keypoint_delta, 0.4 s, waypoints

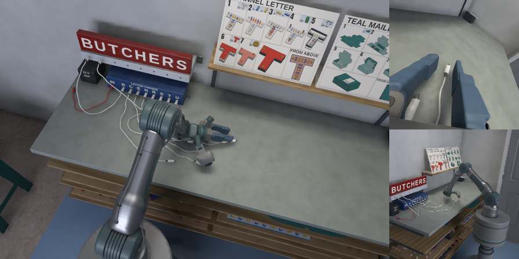R 245 1211 795, 93 37 9, 16 -18 -97, 34. Base. Camera 1255, 6 82 57, 100 -7 0

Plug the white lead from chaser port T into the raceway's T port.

R508509505504497480497502509 B500500500
